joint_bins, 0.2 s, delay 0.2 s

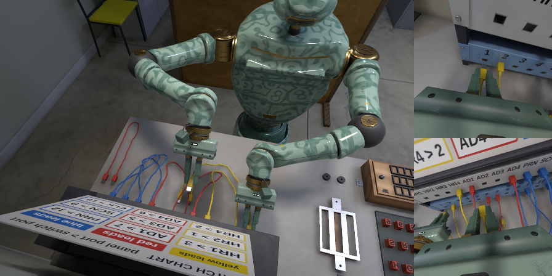R joints 115 50 -90 111 87 -89 -88, 630 -221 186, 71 1 -71, -1 -100 -1, 14. L joints 106 2 -105 76 67 -81 -68, 688 -36 64, 77 0 -64, -1 -100 -1, 14. Torso joints 216. Base. Camera 899 -102 805, -55 -14 -82, -23 97 -2

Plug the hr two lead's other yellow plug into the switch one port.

128 128 128 128 128 128 128 0 128 128 128 126 128 130 126 0 128 128 128 128
